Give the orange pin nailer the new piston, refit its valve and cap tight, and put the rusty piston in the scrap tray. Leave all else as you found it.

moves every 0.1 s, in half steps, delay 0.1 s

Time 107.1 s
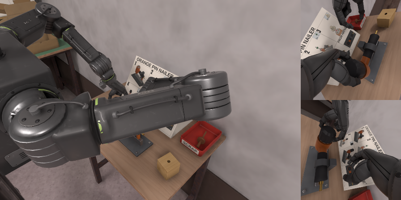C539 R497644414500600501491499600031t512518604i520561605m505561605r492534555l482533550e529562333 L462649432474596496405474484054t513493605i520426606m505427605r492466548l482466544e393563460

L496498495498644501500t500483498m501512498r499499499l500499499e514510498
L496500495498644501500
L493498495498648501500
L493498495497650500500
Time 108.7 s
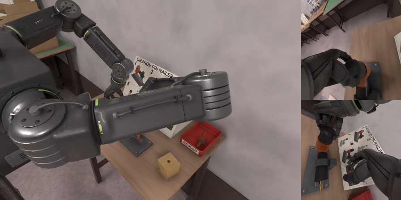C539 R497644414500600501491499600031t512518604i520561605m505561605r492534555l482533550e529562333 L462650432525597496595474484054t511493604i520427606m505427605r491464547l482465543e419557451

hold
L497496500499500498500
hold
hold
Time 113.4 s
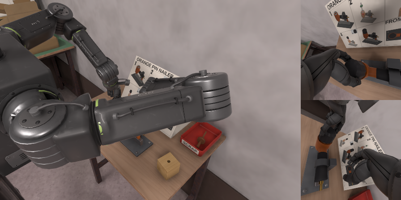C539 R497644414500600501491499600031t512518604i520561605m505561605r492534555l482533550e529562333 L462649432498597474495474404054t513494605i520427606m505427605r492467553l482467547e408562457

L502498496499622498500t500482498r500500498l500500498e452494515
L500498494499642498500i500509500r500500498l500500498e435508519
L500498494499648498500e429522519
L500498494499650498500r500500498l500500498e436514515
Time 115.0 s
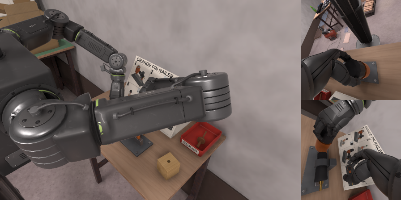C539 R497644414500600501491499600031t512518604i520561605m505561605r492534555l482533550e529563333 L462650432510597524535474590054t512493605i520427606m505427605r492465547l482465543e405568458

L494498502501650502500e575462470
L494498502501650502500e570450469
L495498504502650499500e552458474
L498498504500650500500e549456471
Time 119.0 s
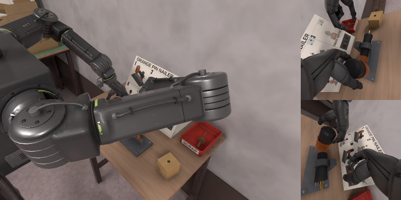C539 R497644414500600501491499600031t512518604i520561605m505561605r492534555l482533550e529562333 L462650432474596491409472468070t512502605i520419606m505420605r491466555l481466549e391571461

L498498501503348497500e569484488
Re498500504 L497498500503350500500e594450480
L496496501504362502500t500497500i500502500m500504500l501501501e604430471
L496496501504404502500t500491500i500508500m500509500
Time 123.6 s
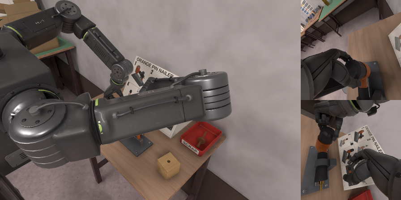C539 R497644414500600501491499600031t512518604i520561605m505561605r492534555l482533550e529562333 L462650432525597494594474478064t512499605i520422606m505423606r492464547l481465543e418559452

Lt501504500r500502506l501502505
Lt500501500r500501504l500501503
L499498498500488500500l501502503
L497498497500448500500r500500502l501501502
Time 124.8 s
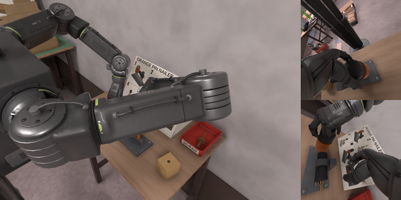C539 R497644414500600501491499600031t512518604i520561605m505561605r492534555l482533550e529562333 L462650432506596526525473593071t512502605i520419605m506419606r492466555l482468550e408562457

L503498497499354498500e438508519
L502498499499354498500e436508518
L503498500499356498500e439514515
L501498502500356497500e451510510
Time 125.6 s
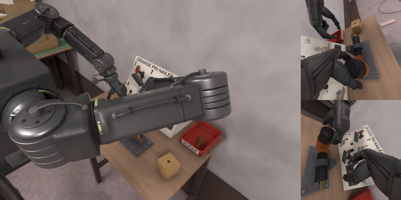C539 R497644414500600501491499600031t512518604i520561605m505561605r492534555l482533550e529562333 L462650432473596502404473509071t513502605i520419605m506419606r492466555l482468550e392565461

L500498503503354497500e509538498
L498498504503354497500
L497498503503354497500e545520491
L497498500502356499500e569490485
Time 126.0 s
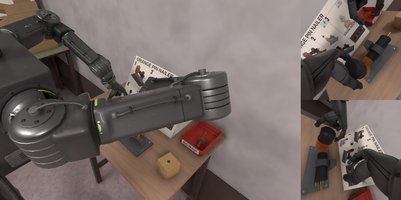C539 R497644414500600501491499600031t512518604i520561605m505561605r492534555l482533550e529562333 L462650432481596481431473433071t512502605i520419605m506419606r492466555l482468550e394571460

Re498500504 L497498500503356500500e594450477
L496498498503356503500e612424465
L494498500503354503500e601432461
L493496501503354503500e587448460
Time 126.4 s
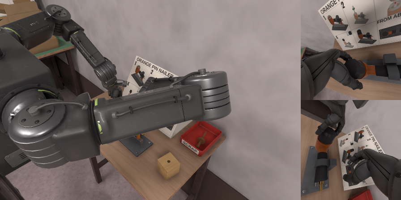C539 R497644414500600501491499600031t512518604i520561605m505561605r492534555l482533550e529562333 L462650432502596473506473404071t512502605i520419605m506419606r492466555l482468550e409561456

L493496501503364503500e564462467
L494496500503406503500
hold
L497498497501486502500
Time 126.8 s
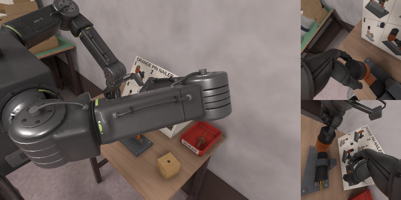C539 R497644414500600501491499600031t512518604i520561605m505561605r492534555l482533550e529562333 L462650432516596479560474424071t512502605i520419605m506419606r492466555l482468550e417557452

hold
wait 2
Lt500494500i500506500m500506500
Lt500488500i500511500m500511500
Lt500489500i500511500m500511500
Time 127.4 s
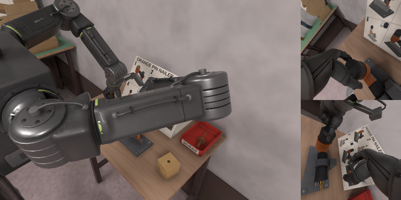C539 R497644414500600501491499600031t512518604i520561605m505561605r492534555l482533550e529562333 L462650432516597480562474426068t513501605i520421606m506421606r492466555l482468550e418556452

Lt500489500i500510500m500510500
Li499504500m499504499
Lt502471496i499512499m499512497r500500498l500499499
Lt504454487i498521497m499521494l501500498
Lt504453485i498523497m500522494r500500498l501500498
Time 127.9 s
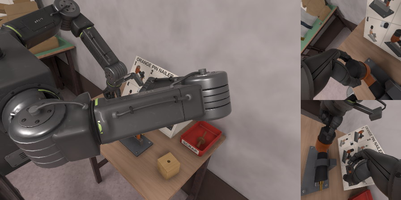C539 R497644414500600501491499600031t512518604i520561605m505561605r492534555l482533550e529562333 L462650432516597480562474426053t513494605i520428605m505428605r492466554l482467549e418556452

L497500500500528500500t504453483i498526495m500525493r500500498l501500498
L498500501499572498500r500500498l500500498e491484502
L501500502499612498500t503454483r500500498l500500498
L501500502499632498500r500500498l500500498e466490516
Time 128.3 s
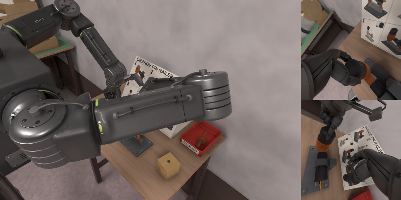C539 R497644414500600501491499600031t512518604i520561605m505561605r492534555l482533550e529562333 L462650432511597477543475413052t514493605i520428605m505428605r492466552l483467546e417554452

L502500499497638500500e439518531
L503500497497640500500t503454484i498525495r500500498l500499498e415548542
L502500496497640500500t502455485m500524493r499500498e402564542
L500500497496638498500t502456486i498524496m500523494e405552534
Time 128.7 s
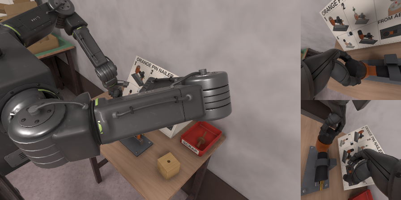C539 R497644414500600501491499600031t512518604i520561605m505561605r492534555l482533550e529562333 L462650432490597476466474410052t513493605i520428605m505428605r492466549l482467544e405559457

L499500496497638500500t502458487i498523496r500499499l500499499e422536522
L499500496497638500500t502459488i497522497m499521495r500499499e438524514
L498500494497640500500t502461489i497521497e457508508
L498500494497638500500t502462490m499520495r500499499l500499500e477496504
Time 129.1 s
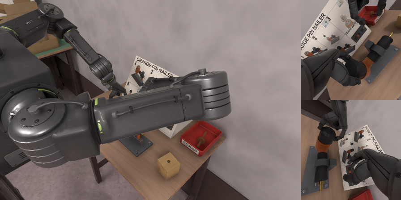C539 R497644414500600501491499600031t512518604i520561605m505561605r492534555l482533550e529562333 L462650432476597489415474455052t513493605i521428605m506428605r492465548l482466543e396564460

Re498498504 L496500495497638500500m500521495e487506503
L496500495497638500500t502461489
L495500497498638501500t502459488i498523496m500522494
L495500497498638501500t502458487i498524496m500523494
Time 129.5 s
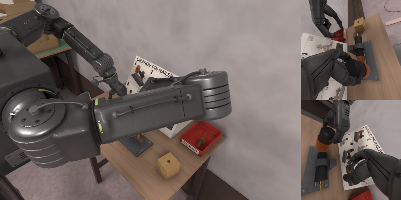C539 R497644414500600501491499600031t512518604i520561605m505561605r492534555l482533550e529562333 L462650432477597512413474542052t513492605i520427605m505427605r492464547l482465543e393565461

L495500497500638503500t502457486i498525496m500524494
L495500497500640503500t502456486
L493498498500640503500e551522488
L493498498500640503500e556508486
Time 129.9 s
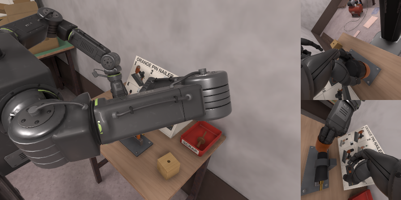C539 R497644414500600501491499600031t512518604i520561605m505561605r492534555l482533550e529562333 L462650432493597525471474592052t512492605i520427605m505427605r492464547l482465543e398569460

L494498500500640503500e564498482
L494498500501638502500e567490480
L494498500501620502500t504457486e560476480
L494498500503592500500
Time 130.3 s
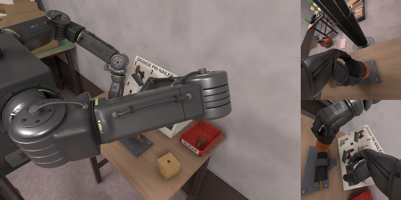C539 R497644414500600501491499600031t512518604i520561605m505561605r492534555l482533550e529562333 L462650432511597522540475588052t511492605i520428605m505427605r492464547l482465543e405569458

L496498501503566500500
L496498501503554500500e526486488
L496498501503550500500e532476485
L496498501503550500500
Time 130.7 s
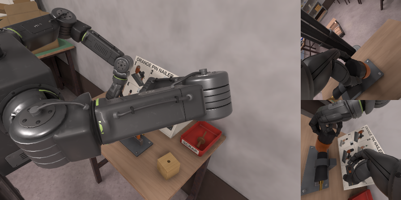C539 R497644414500600501491499600031t512518604i520561605m505561605r492534555l482533550e529562333 L462650432521597514578475557052t516493605i519428605m504428605r492464547l482465543e413565455

L496498501502550499500t498457486m501522494e522482489
L495498504502550499500
L494498505502552499500t493457486
L495498507503552497500
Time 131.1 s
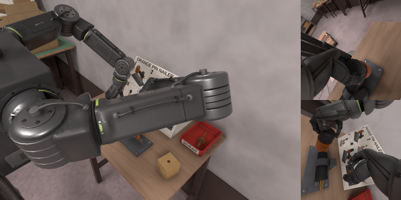C539 R498644414500600501491499600031t512518604i520561605m505561605r492534555l482533550e529562333 L462650431523597508590475536051t521492604i517427605m503430605r492464547l482465543e415563454

L495498507504542499500t486458486i502525496
L495498507504528499500t483459486
Lt481459486m504519494
Lt482460487i502523497
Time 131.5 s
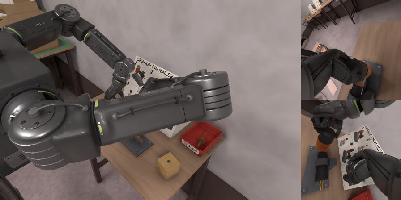C539 R497644414500600501491499600031t512518604i520561605m505561605r492534555l482533550e529562333 L462650431525597503596475516050t524492604i517428605m501430605r492464547l482465543e416563453

Lt483461488i502521497m504519495
Lt483463488i502520497m504519495
Lt491472494i501514499m503513497
Lt495492500i499504500m500504500
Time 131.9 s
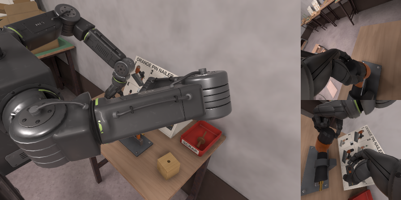C539 R497644414500600501491499600031t512518604i520561605m505561605r492534555l482533550e529562333 L462650432524597503596476514050t521492604i519429605m503429605r492464547l482465543e416563453

Lt499500500i499499500m499500500
Lt499501500i499498500m499499500
Lt498501500i500498500m500498500
Lt499502500i500498500m500498500
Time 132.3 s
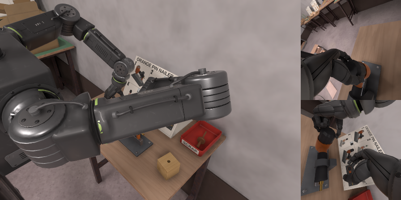C539 R497644414500600501491499600031t512518604i520561605m505561605r492534555l482533550e529562333 L462650432525597503596475512055t522494604i518426605m502428605r492464547l482465543e416562453

Lt497506499i500494500m501494500r500500501l500500501
Lt494511499i501489500m502488500l500502502
Lt493510500i501490500m502489500r500502505l501503503
Lt495505500i501496500m502495500r500501503l500501503
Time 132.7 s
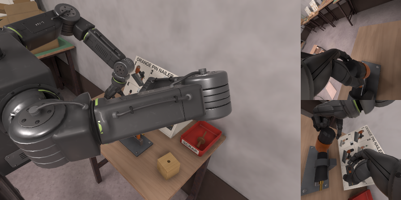C539 R497644414500600501491499600031t512518604i520561605m505561605r492534555l482533550e529562333 L462650432525597503596474512073t518503604i518417605m503418605r492464548l482466544e416562453

Lt497500500i501501500m502501500l500500503
Lt498498500i501503500m501502500r500500502l500500502
R499496496 L499494498e503490497
R503486482 L499476498l500500501e508470493
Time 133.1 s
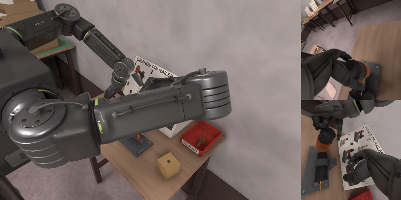C539 R497644414500600501491499600031t512518604i520561605m505561605r492534555l482533550e529562333 L462650432525597503596474512075t514505604i520416605m505417605r492465552l482467547e416562453

R508474464 L499452498r500500502l500500501e502448493
R517458440 L497422500l500500501e490432495
R521446424e512466416 L491404502500496500500r500500502l501500501e484420493
R522442418e510470402 L472404511500486500500l501500501e459422501
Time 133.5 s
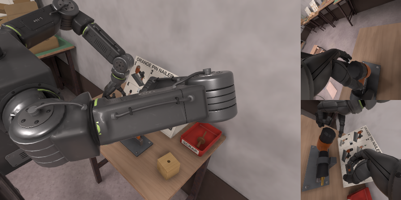C539 R500639408500600501491499600031t512518604i520561605m505561605r492534555l482533550e531557323 L462641432526597503596474512074t513504604i520417605m505417605r492466554l482467549e415551452

R520444422e506482400 L451418523500474500500e435436511
R516454436e502492414 L434440533500464500500e419460519
R512464453e499494435 L426458540498460501500e413476522
R506480474e498496464 L423470542498458501500
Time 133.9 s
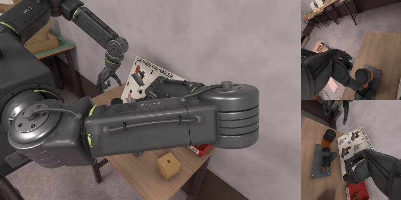C539 R503631396500600502492499600031t512518604i520561605m505561605r492534555l482533550e532555310 L456629435526596507594473523074t513504604i520417605m505417605r492466555l482467550e406543453

R501490489 L425476541498460501500
L434480533500464503500
L448484526501472502500
L468490515
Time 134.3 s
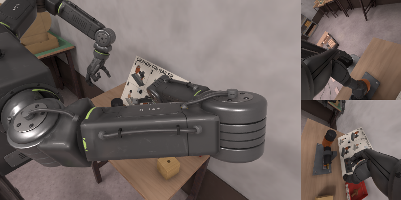C539 R504628393500600501491499600031t512518604i520561605m505561605r492534555l482533550e532555305 L442624443523597512585474547074t513504604i520417605m505417605r492466555l482467550e388541457

L485496505500492500500
hold
hold
L499498498
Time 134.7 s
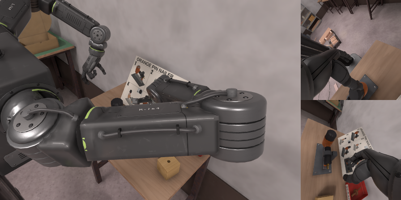C539 R504628393500600501491499600031t512518604i520561605m505561605r492534555l482533550e532555305 L439623444522597513582474551074t513504604i520417605m505417605r492466555l482467550e386541457

hold
hold
hold
hold
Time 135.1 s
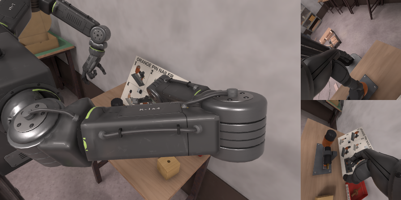C539 R504628393500600501491499600031t512518604i520561605m505561605r492534555l482533550e532555305 L439623445522597513582474551074t513504604i520417605m505417605r492466555l482467550e385541457

hold
hold
hold
hold
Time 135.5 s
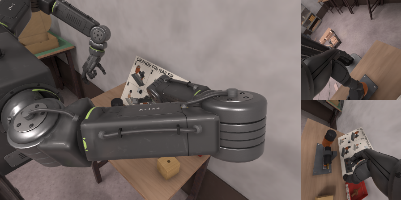C539 R504628393500600501491499600031t512518604i520561605m505561605r492534555l482533550e532555305 L439623445522597513582474551074t513504604i520417605m505417605r492466555l482467550e385541457

done
